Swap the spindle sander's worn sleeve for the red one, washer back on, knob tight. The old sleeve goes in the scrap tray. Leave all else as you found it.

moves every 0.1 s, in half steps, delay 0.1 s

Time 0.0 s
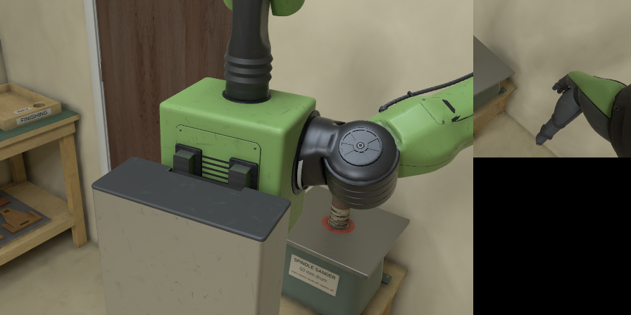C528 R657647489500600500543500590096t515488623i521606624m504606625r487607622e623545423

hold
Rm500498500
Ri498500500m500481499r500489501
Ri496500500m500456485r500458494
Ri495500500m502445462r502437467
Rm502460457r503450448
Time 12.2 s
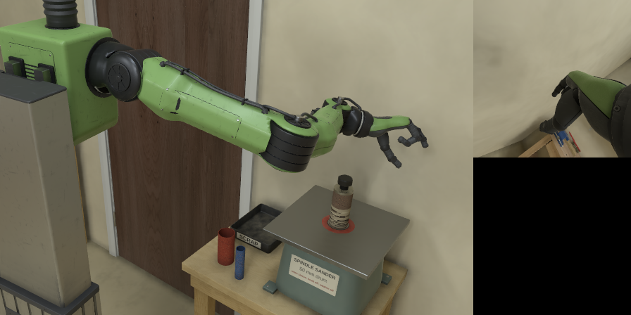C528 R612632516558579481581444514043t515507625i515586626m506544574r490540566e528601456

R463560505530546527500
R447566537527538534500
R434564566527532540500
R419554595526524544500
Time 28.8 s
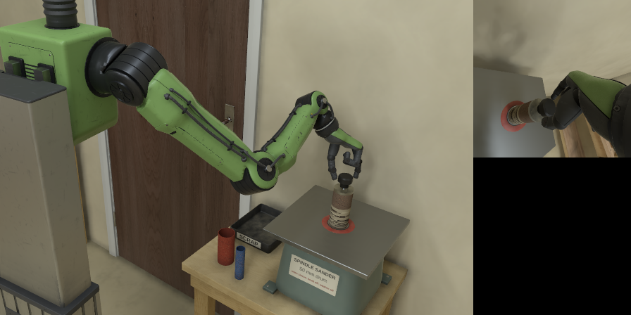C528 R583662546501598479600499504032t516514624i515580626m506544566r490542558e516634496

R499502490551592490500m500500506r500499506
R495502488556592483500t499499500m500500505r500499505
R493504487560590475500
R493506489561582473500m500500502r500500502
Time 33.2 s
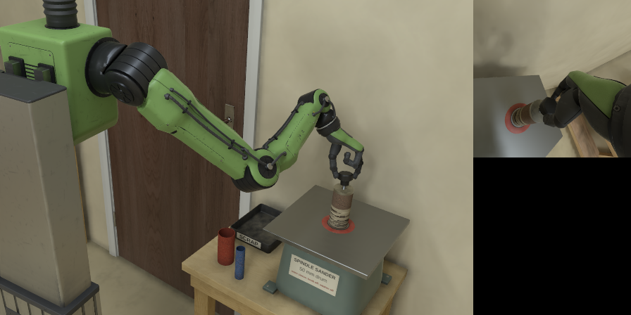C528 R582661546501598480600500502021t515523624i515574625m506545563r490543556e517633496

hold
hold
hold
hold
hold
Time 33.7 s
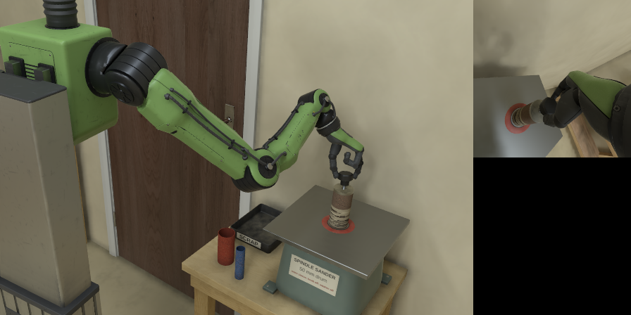C528 R582661546501598480600500502022t515523624i515574625m506545563r490543556e517633496

R501486508508512501500
R502474524518520500500
R505478557522510502500
R507494585520494504500
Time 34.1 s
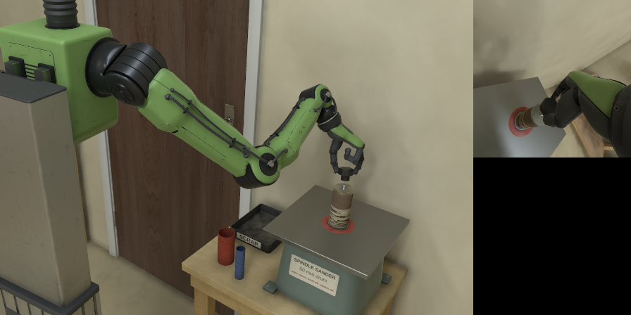C528 R583658552499599489600501494021t515523624i515574625m506545563r490543556e517632501

R510516597514476503500
R508538595508466501500t502513498
R504568567504468498500
R503592536502476498500
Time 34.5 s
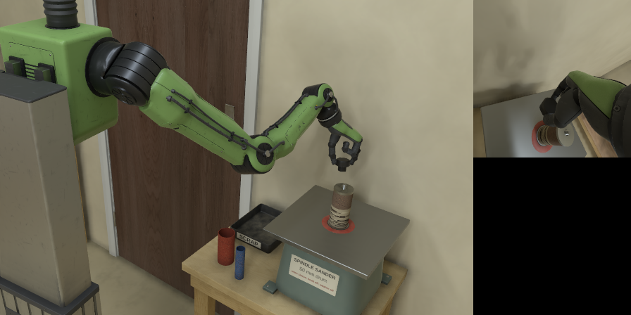C528 R585665570498600496599502513022t515522624i515573625m506545562r490543555e515631513

R501608512500482500500
R500606502500486500500
R498592500500488498500
R498574498500490498500
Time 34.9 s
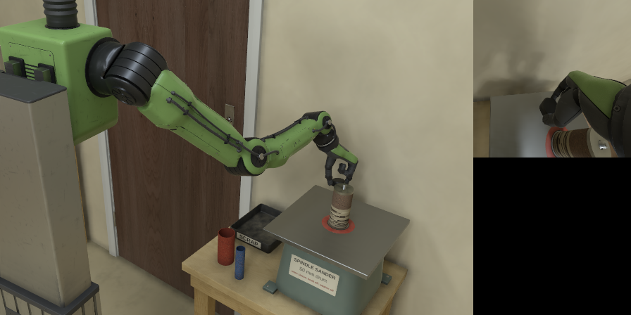C528 R585686572498600495597503524022t516522624i515573625m506545562r490543555e511635514

R498552498500492498500
R500536498
R500520500500498500500
hold
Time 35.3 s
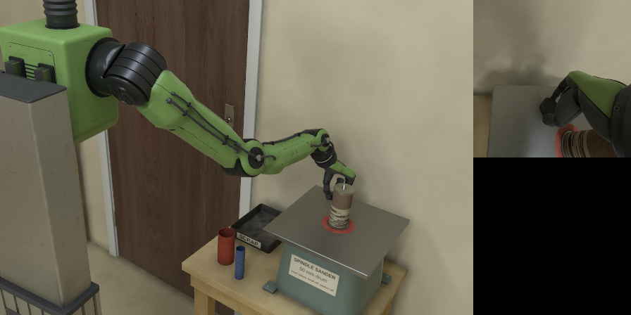C528 R585695572499600496596502528022t515522624i515573625m506545562r490543555e510635515

hold
hold
R500502498t501507499i501493499
R500500498t501500500i501500500
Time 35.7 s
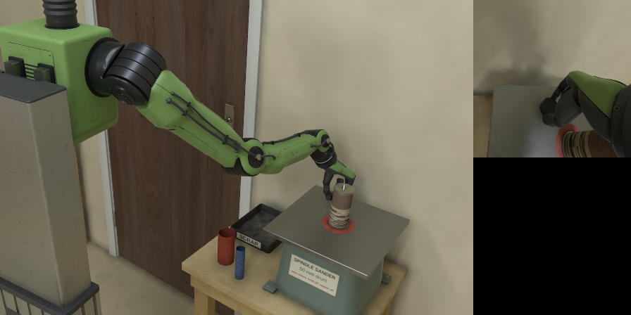C528 R585695572499600496596502528022t515522625i515573625m506545562r490543555e510635515

Rt500499500i500502500
Rt500497500i500503500
Rt500496500i500503500
R500496500t500491500i500507500m500499503r500499502
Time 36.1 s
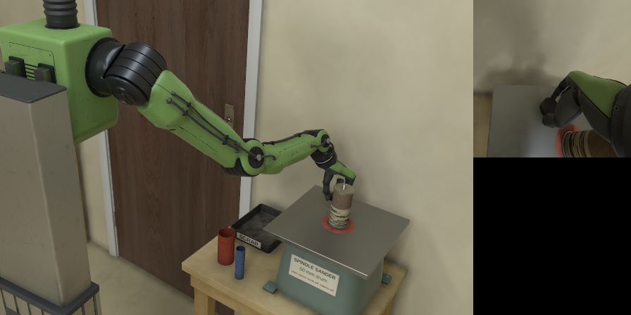C528 R585695572499600495596502528027t516519625i515577625m506545562r490543555e510635515

R500478500506508499500t500486500i500512500m500499507r500499505
R498454498510514497500m500498507r500499505
R498424498506516499500i500505500m500500506r500499505
R498406496502516500500m500500505r500499505
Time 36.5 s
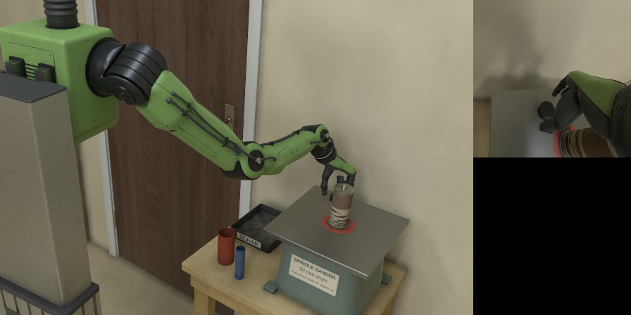C528 R585686571500600500598500521045t515506625i515588625m506543570r490542561e510636512

R498408478500522500500r500499504
R496430453500528500500r500499503
R494462435500532500500t499501500m500500501
R494488427500534500500
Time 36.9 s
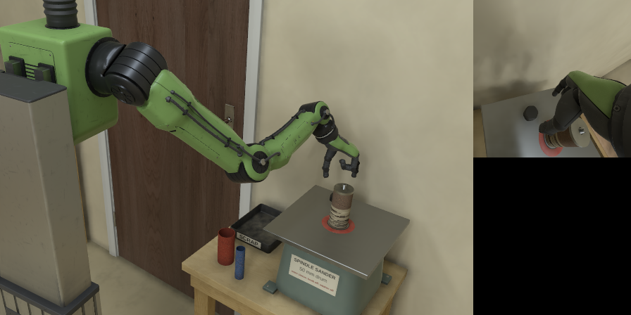C528 R584671563501600500600499502046t515505625i515588625m506543574r490540565e513635505

R495502423500538502500
R494502427498538502500
R493502439498534500500
R496500453500526500500
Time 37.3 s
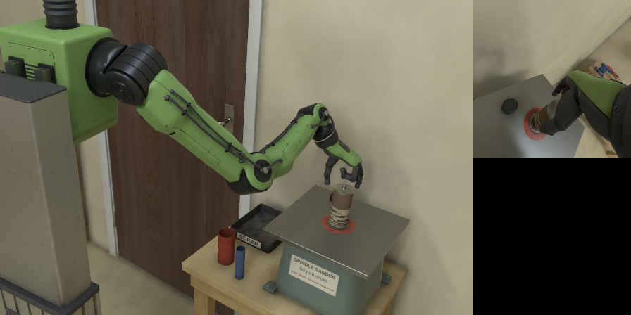C528 R583671549500600500597500476045t515505625i515588625m506543574r490540566e514636495

R496500474500516500500
hold
hold
hold
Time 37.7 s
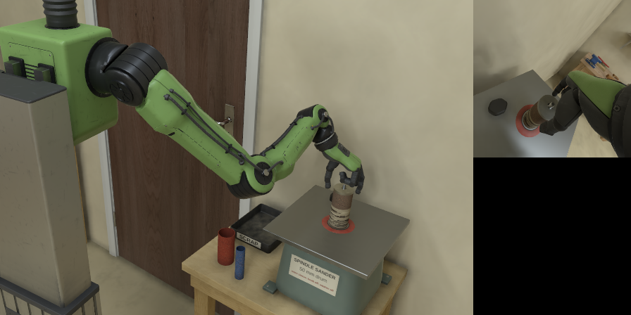C528 R582671546501600500595500469045t515505625i515588625m506543574r490540566e514636494

Rt500504500i499495500
R500500500
Ri500496500
Rt500503500i500496500
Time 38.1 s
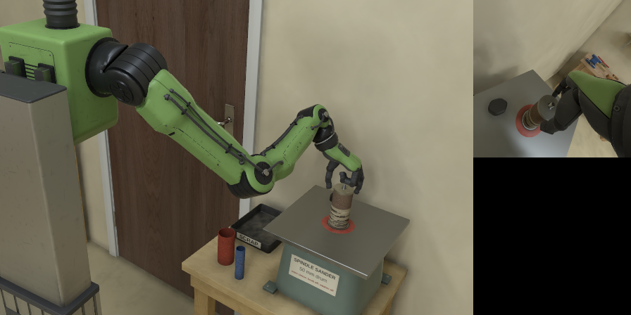C528 R582671545500600500595500469039t515509625i515583626m506543574r490540566e514636494

Rt500503500i500495500
Rt500503500i500495500
Rt500503500i501500500
Rt500503500i500501500
Rt500504500i500501500
Rt500504500
Rt500504500
